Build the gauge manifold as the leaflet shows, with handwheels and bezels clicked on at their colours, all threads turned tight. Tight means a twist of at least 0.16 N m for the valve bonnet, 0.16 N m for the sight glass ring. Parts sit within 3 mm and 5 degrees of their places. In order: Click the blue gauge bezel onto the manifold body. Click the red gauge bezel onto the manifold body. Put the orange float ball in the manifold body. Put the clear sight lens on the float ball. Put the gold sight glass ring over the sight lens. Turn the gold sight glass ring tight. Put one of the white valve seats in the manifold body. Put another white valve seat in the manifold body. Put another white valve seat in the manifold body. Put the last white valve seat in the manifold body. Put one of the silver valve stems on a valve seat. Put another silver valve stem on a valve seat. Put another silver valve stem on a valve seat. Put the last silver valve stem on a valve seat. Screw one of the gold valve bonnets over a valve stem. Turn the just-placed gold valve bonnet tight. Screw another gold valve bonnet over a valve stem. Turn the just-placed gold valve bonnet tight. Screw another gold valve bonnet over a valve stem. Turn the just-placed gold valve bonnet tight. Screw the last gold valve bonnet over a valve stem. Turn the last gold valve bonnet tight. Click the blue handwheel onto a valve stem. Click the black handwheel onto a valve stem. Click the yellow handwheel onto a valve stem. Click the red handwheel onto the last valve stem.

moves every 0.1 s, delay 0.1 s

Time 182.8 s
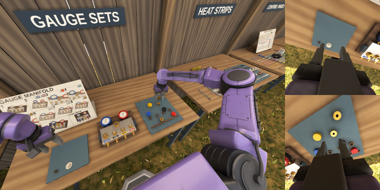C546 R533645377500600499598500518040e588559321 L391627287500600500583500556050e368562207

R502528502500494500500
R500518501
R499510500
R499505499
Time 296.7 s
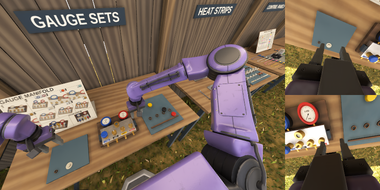C546 R495631335499600500591501542046e571538319 L391628287500600500583500556050e368562207

R557501533e548514490
R557501533e546516488
R557503532e543518487
R557506532e538520487
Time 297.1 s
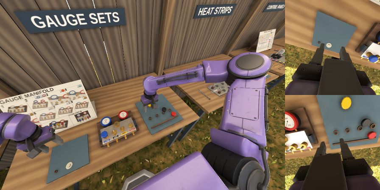C546 R514631347499600500591501542046e587544315 L391628287500600500583500556050e368562207

R556510532e535522487
R554518531e529524490
R550527529e522524493
R541536523e514523498
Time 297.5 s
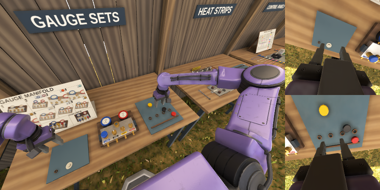C546 R533635357499600500591501542046e598552311 L391628287500600500583500556050e368562207

R530541517
R517538510
R509531505
R503521502
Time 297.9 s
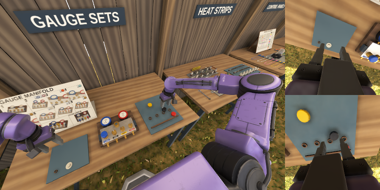C546 R543648363500600499591500542046e599557312 L391627287500600500583500556050e368562207

R501513501
R500507500
hold
hold
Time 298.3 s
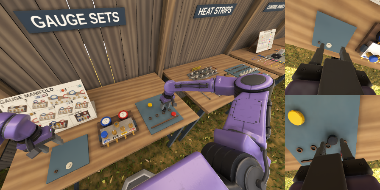C546 R544653363500600500591500542046e598558314 L391627287500600500583500556050e368562207

R500501500
hold
hold
hold
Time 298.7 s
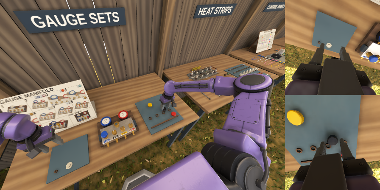C546 R544653363500600500591500542046e598558314 L391627287500600500583500556050e368562207

R500504500
R500508500
R500511500
R500511500
R500508500
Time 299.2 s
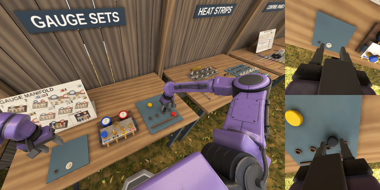C546 R544656363500600500591500542046e597559315 L391627287500600500583500556050e368562207

hold
R500502500
hold
hold
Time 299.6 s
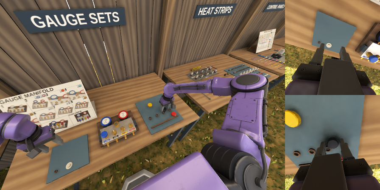C546 R544658363500600500591500542046e597559315 L391627287500600500583500556050e368562207

hold
R500500499500500500460
R500500499500500500460
R500500500500500500463
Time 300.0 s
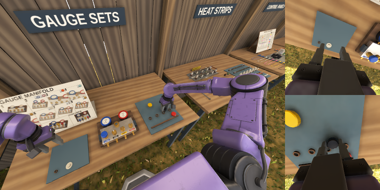C546 R544658363500600500591500542035e597559315 L391627287500600500583500556050e368562207

hold
R500498500
R500488499
R499476499e509496492
R495459497
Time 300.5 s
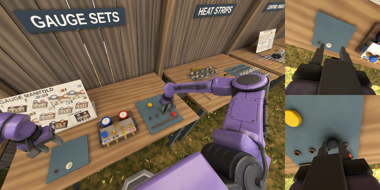C546 R544655363500600500591500542035e598558314 L391628287500600500583500556050e368562207

R489448493
R479444488
R469448482
R459459476e486476501
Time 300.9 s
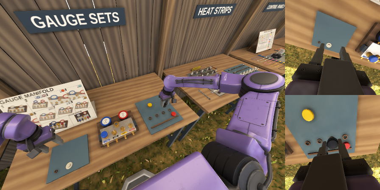C546 R537637360500600500591500542035e599552311 L391628287500600500583500556050e368562207

R452469472e478476506
R447480469e471477510
R445488467e464476511
R444495466e460479512
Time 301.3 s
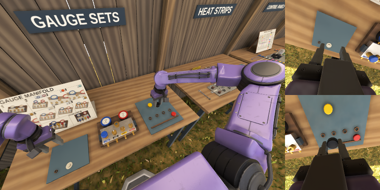C546 R520628350501600500591499542035e589543313 L391628287500600500583500556050e368562207

R443499466e456482512
R443500466e453483511
R442500466e450485510
R443500467e449487507
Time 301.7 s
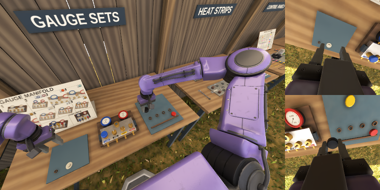C546 R500627338501600500591499542035e573536317 L391627287500600500583500556050e368562207

R443500467e447490505
R443501467e446493502
R442501466e445496499
R442502466e445499497
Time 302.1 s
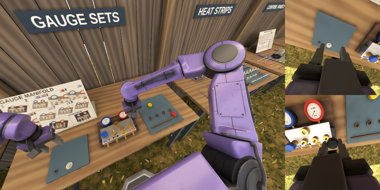C546 R480628326501600500591499542035e554533319 L391628287500600500583501556050e368562207

R443504467e445501494
R447507469e448505493
R453511473e453508493
R464515479
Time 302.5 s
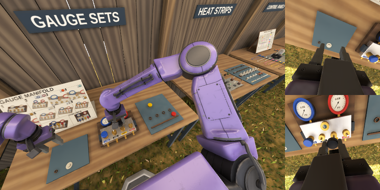C546 R462630315501600500591499542035e535534317 L392627287500600500583500556050e369562207

R476518487
R488516494
R495511498
R499506500
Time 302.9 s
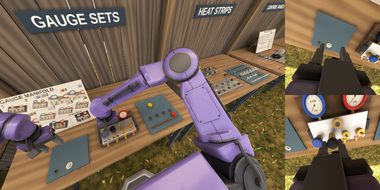C546 R455635312500600500591500542035e528537316 L392628287500600500583500556050e369562207

R500504500
hold
hold
hold
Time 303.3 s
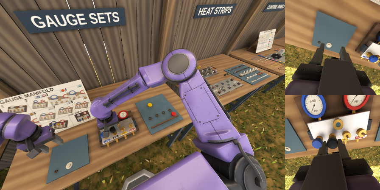C546 R455636312500600500591500542035e527538316 L392628287500600500583500556050e369562207

R500501500
R500503500
R500505500
R501506501
hold
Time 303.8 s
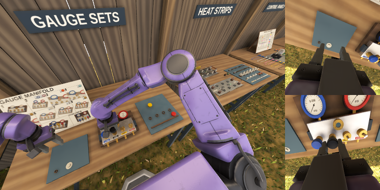C546 R455638312500600500591500542035e526538316 L391628287500600500583500556050e369562207

R500502500
hold
hold
hold
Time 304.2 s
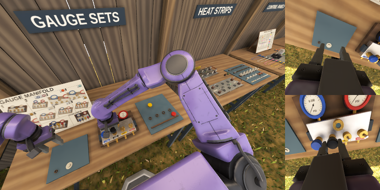C546 R455638312500600500591500542035e526539316 L391628287500600500583500556050e369562207

R500504500
R501508500
R501511500
R500511500e498507503
R501513500
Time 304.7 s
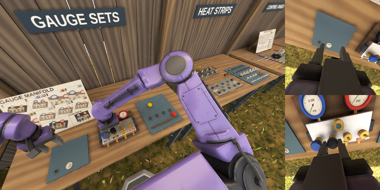C546 R455640312500600500591500542035e525539316 L391628287500600500583500556050e368562207

R501515500
hold
hold
hold
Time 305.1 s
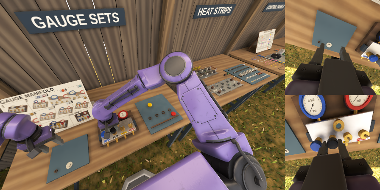C546 R455640312499600501591500542035e525540317 L391627287500600500583500556050e368562208

hold
R501507500
R501502500
R501499500
R501497500
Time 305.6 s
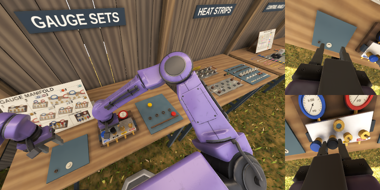C546 R455640312500600500591500542035e526540316 L391627287500600500583500556050e368562207

hold
R500497500
hold
hold
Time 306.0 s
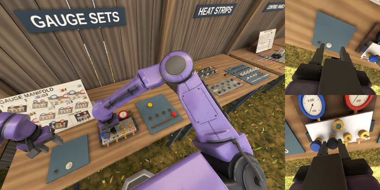C546 R455640312500600500591500542035e526540316 L392627287500600500583500556050e369562207

R500497500500500500510
hold
R501498500
R504491503
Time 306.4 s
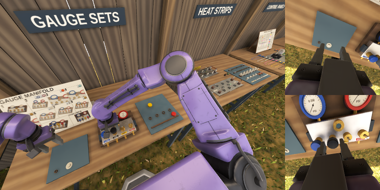C546 R455639312500600500591500542045e526539316 L391627287500600500583500556050e368562207

R508482508
R520478521e528491506
R532481533e539494510
R542487543e547499513
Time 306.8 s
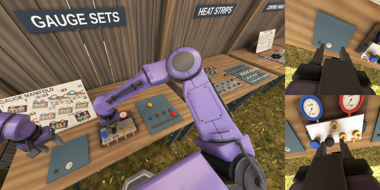C546 R461633318500600500591500542045e535537318 L392628287500600500583500556050e369562207

R546492548e547501512
R547497548e546504510
R546499548e544507508
R546500548e541509506
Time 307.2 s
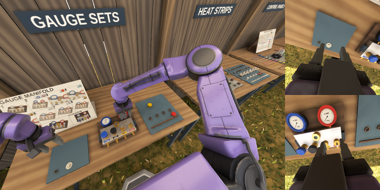C546 R477631334500600500591501542045e551538321 L391628287500600500583500556050e368562207

R545500548e539510505
R546500549e537511503
R546502548e534513502
R546505548e530515502
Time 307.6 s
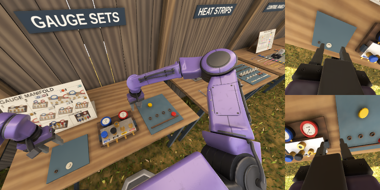C546 R493631351500600500591501542045e564542323 L391628287500600500583500556050e368562207

R545509547e526516502
R543517545e520519504
R540526542e515522505
R533536534e508524507
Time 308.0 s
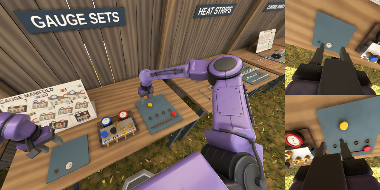C546 R509636367500600499591500542045e572548324 L391627287500600500583500556050e368562207

R524541526e502524508
R513539515e498522508
R506533507e496516506
R501522502
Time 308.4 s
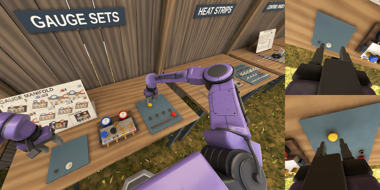C546 R515650374500600499591500542045e572556326 L391628287500600500583500556050e368562207

R500513500
R500506500
R500503500
R500502500
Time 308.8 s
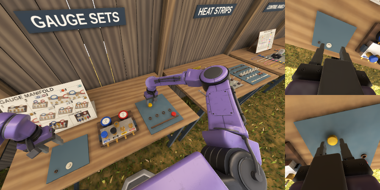C546 R515653374500600500591500542045e572558327 L391628287500600500583500556050e368562207

hold
hold
hold
R500506499
R499511499
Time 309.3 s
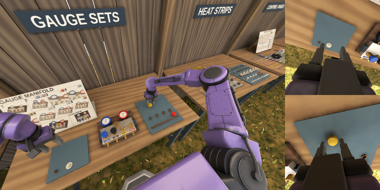C546 R515653374500600500591500542045e571558327 L391628287500600500583500556050e368562207

R500515500
R499514501
R500510501
R500506500
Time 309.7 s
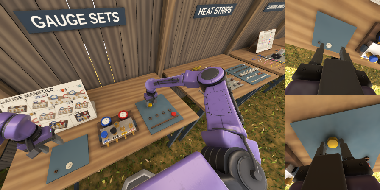C546 R515658374500600500591500542045e570560328 L391628287500600500583500556050e368562207

hold
hold
hold
R500500500500500500460
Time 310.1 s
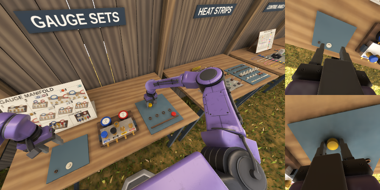C546 R515659374500600500591500542045e570560328 L391628287500600500583500556050e368562207

R500500500500500500460
R500500500500500500465
hold
R500498499
R499488499
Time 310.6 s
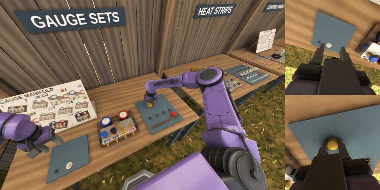C546 R515659374500600500591500542035e570560328 L391628287500600500583500556050e368562207

R498474498
R494457493e510480492
R489447486e510475490
R481446476e506472489
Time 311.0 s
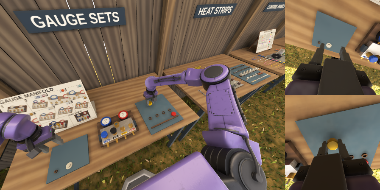C546 R513647372500600500591500542035e573554326 L391627287500600500583500556050e368562207

R474451467e498471490
R466463459e491473492
R461474453e484477494
R458485450e478480496
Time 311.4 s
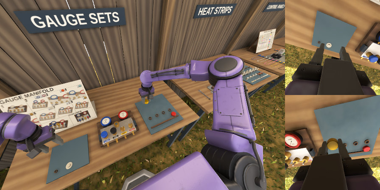C546 R503633360500600500591500542035e570545323 L391628287500600500583500556050e368562207

R457492448e473483497
R457497447e469485497
R457500447e466487497
R457501447e462488496
